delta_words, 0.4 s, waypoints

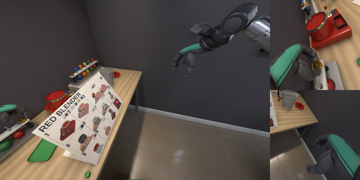R 218 201 386, -1 100 -1, -26 1 97, 63, tips 15 7 125, 24 85 125, 6 85 125, -10 40 66, -22 39 59. L -653 456 295, 0 100 1, -5 1 -100, 23, tips 16 -28 124, 24 -66 126, 6 -65 125, -10 -43 56, -22 -42 51. Base. Head 0 36. Camera 567, 0 63 78, 100 0 0

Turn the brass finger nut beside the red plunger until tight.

R right 0 open 1t500500500i500500500m500500500r500500500l500500500 L left 1 up 2 near 1 ccw 2 open 4t500501500i500497500m500497500r500500501l500500500 B500500500 E499499
